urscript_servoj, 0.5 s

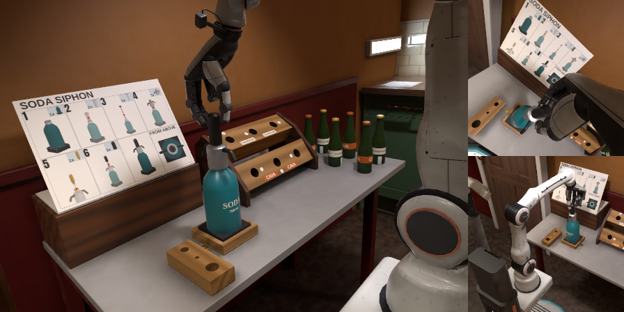R joints 5 -3 95 -16 71 -28, 579 -14 1099, -17 -2 -99, 98 5 -17, 44, tips 22 34 177, 34 99 178, 8 99 178, -14 57 94, -30 56 84. Torso joints 412. Base. Camera -41 544 1278, 67 -67 -32, -72 -69 -8
servoj([0.0857, -0.0506, 1.6636, -0.2850, 1.2409, -0.4968])
rq_move(173)
set_thumb([0.022, 0.034, 0.177])
set_index([0.034, 0.099, 0.178])
set_middle([0.008, 0.099, 0.178])
set_ring([-0.014, 0.057, 0.094])
set_little([-0.030, 0.056, 0.084])
set_torso([0.412])
set_base([0.000, 0.000, 0.0000])

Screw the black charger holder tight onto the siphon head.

servoj([0.1646, 0.1207, 1.4584, -0.1183, 1.5918, -1.4965])
rq_move(172)
set_thumb([0.021, 0.033, 0.177])
set_little([-0.031, 0.056, 0.084])
set_base([0.000, 0.000, -0.0001])
